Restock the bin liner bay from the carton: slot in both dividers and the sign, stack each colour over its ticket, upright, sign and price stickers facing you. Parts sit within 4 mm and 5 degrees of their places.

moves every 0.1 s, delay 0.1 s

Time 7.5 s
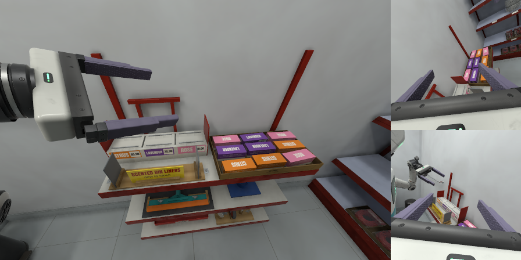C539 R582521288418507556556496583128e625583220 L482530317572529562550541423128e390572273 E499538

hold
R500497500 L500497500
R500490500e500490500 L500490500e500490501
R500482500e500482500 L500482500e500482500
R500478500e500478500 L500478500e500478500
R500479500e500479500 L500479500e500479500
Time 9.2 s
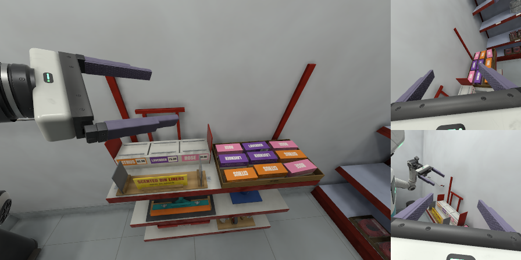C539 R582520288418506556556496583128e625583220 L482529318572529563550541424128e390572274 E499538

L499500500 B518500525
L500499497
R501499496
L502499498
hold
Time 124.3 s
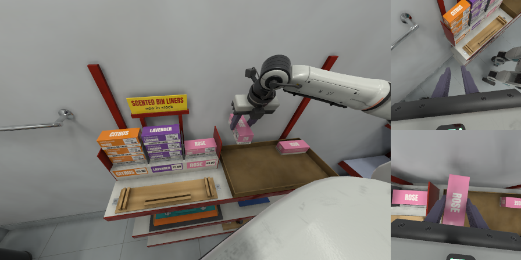C542 R545588354495593535599500514053e616537302 L388556275518591538590500457030e373541190 E470541

R476492494500457500500
R474495494500457500500
R472497494500456500500
R471499493500456500500
R469500493500457500500e483495519
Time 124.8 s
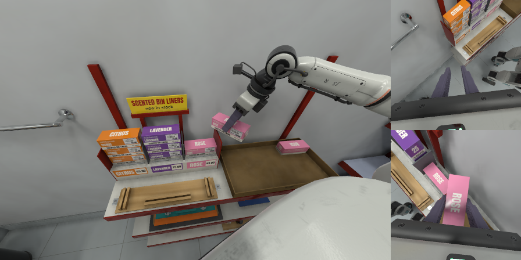C542 R531585351471594520558500582053e616537303 L388556275518591538590500457030e373541190 E470541

R467501493501458500500e478494523
R461502495501464500500e470493528
R456503496500472500500e463496531
R462501498500484500500
R474502499
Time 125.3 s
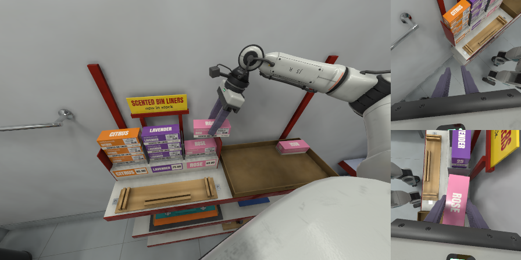C542 R511585348465594496491500600053e601534317 L388556275518591538590500457030e373541190 E470541

R488501500501500501500
R497500500
R500499500500500501500
hold
hold
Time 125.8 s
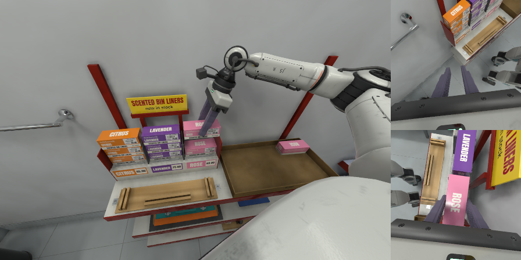C542 R504586348464593495486500599053e596534320 L388556275518591538590500457030e373541190 E470541

R500506501
R500514501
R500524501
R499530502
R499526502500499500500
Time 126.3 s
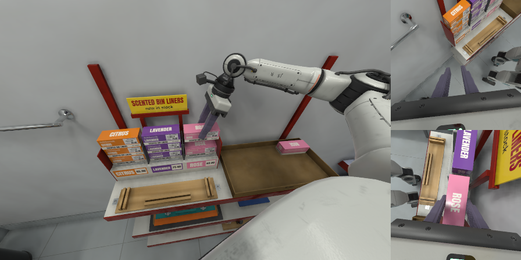C542 R504592348464593495486500599053e596536320 L388556275518591538590500457030e373541190 E470541

R499519501
R500514501500500500500
R500510501500500500523
R500505501
hold
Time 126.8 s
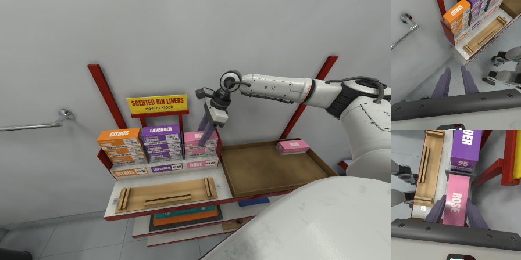C542 R504602349464593494485500599053e596539321 L388556275518591538590500457030e373541190 E470541

hold
hold
hold
R500491500
R501480499
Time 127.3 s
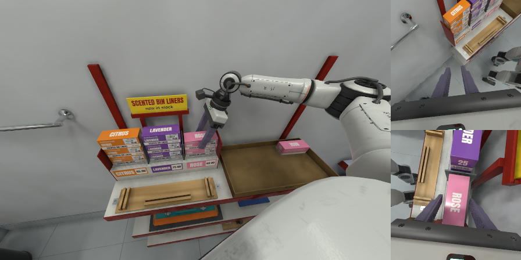C542 R504603349464593494485500599076e596539321 L388556275518591538590500457030e373541190 E470541

R505468496500501500500
R513463494500503500488
R532469495500511500500
R550480498500521500500
R556492504500532501500
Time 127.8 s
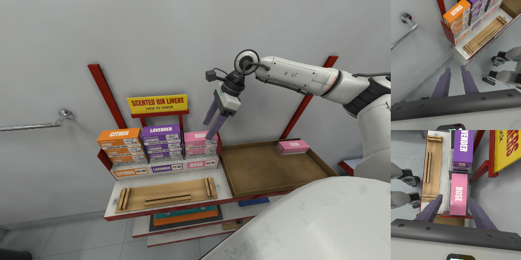C542 R514587347464593499497500600076e602536316 L388556275518591538590500457030e373541190 E470541

R552501509500539501500
R548507512500542501500
R547509512500542501500
R547511512500542500500
R547513511500542500500e514504476
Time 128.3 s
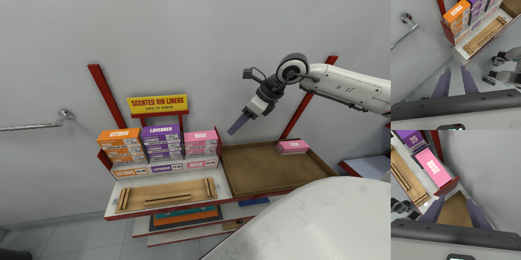C542 R541588352471592525566500575064e621538295 L388556275518591538590500457030e373541190 E470541

R546514511501542500500e510505480 Le501502501
R547515511501543500500e507503484
R547515511501543500500e504501490
R548515509501543500500e502501494 Le501501501
R548515508501543500500
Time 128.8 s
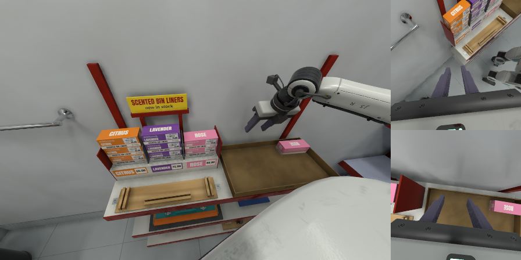C542 R567595358498592540600500505064e627539285 L388555275518590538590500457030e373540190 E470541

R548515508501543499500
R547516507501542499500
R546515507501542499500
R547515505501543499500
R547516505501543498500
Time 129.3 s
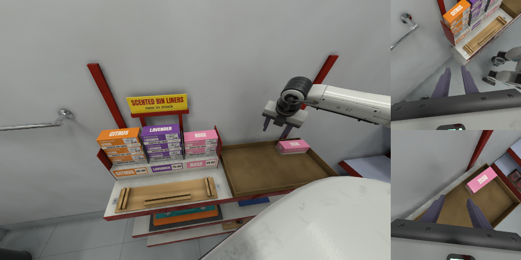C542 R593604363528591530573500432064e626539287 L388555275518591538590500457030e373541190 E470541

R550517505501541498500
R552519506501538499500
R552522507501529499500
R548525507500518499500
R531524505500508499500
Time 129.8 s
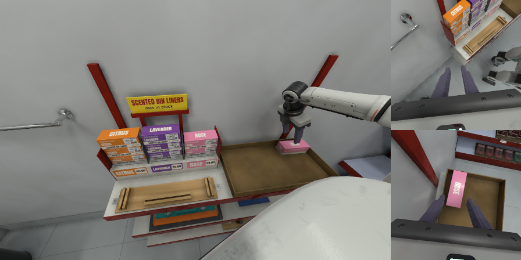C542 R621615366543590506515499401064e622539294 L388555275518591538590500457030e373541190 E470541

R513521503501502500500
R502512501
hold
hold
hold
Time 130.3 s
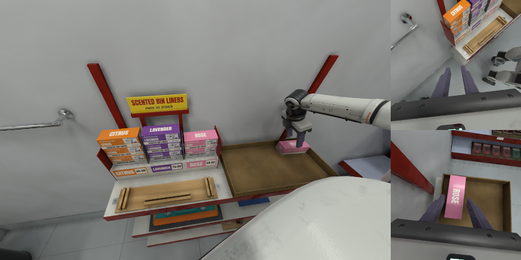C542 R626622367543590504510500401064e621540296 L388555275518591538590500457030e373541190 E470541

R501506501
R504514501
R509524501
R514529501
R511523501
